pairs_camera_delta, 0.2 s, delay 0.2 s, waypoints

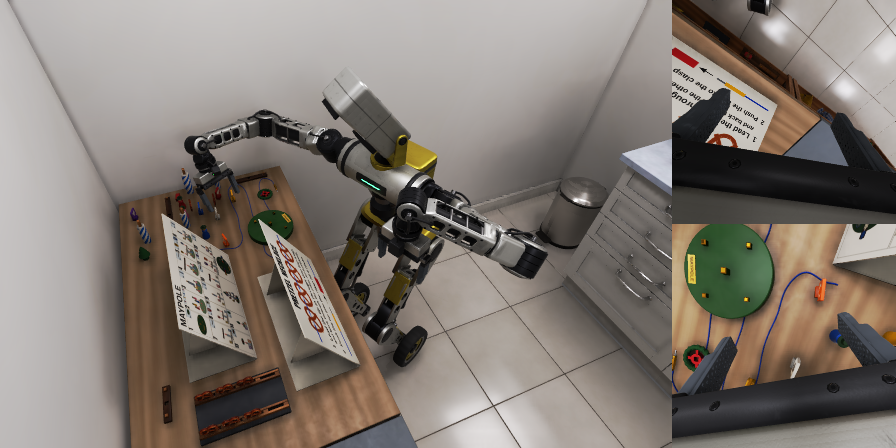R -394 -88 1476, 28 80 53, -61 57 -55, 110. L 163 103 1060, 0 70 72, 72 49 -48, 110. Base. Camera 1147, -1 -70 -72

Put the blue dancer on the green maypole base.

R: position x=-10 y=+6 z=+3 rotation rx=-0.1 ry=+0.0 rz=+0.0 grip=-40 | L: position x=+0 y=+0 z=+0 | base forward=+0 left=+0 turn_left=+0.0
